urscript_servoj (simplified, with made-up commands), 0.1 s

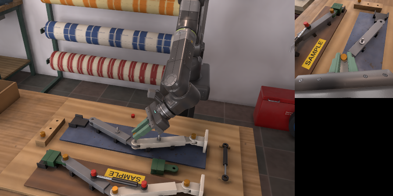R joints 2 50 71 121 -53 101, 676 -141 94, 28 -69 -67, -93 -37 0, 16. Torso joints 505. Base. Camera 1377 16 717, -82 -14 -55, -19 98 3
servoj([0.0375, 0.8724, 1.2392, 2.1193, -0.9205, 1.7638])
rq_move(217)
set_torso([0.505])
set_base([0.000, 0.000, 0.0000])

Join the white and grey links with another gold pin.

servoj([0.0371, 0.8823, 1.2402, 2.1112, -0.9148, 1.7756])
rq_move(255)
